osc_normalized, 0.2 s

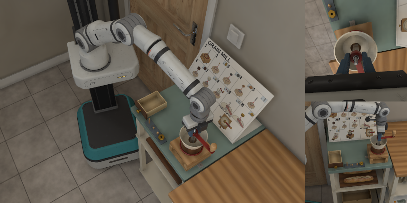R 661 314 188, -1 -1 -100, -15 99 0, 28. Base. Camera 1183 -17 1224, -56 17 -81, 28 96 0

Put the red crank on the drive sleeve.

[0.001, 0.000, -0.008, 0.000, 0.000, 0.000, 0.26, 0.000, 0.000, 0.000]
